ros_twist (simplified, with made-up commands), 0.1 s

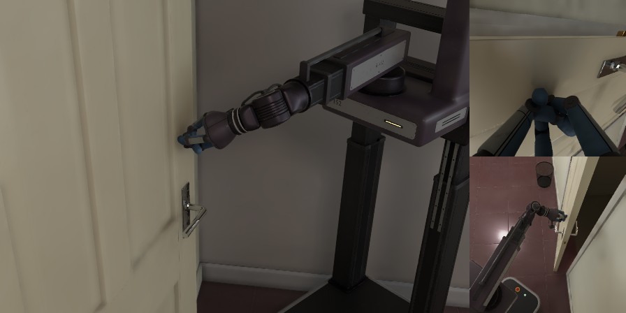R 709 -94 1205, 48 -74 -47, 22 62 -75, 32, tips 0 31 96, -17 -5 124, 15 -19 107. Camera 1500 954 1875, -60 -65 -47, -74 67 1

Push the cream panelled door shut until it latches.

twist: {linear: {x: 0.058, y: -0.110, z: -0.007}, angular: {x: -0.02, y: -0.01, z: 0.05}}
gripper: {position: 0.018}
thumb: {thumb_x: 0.000, thumb_y: -0.016, thumb_z: 0.015}
index: {index_x: 0.021, index_y: 0.001, index_z: -0.019}
middle: {middle_x: -0.021, middle_y: 0.011, middle_z: -0.020}
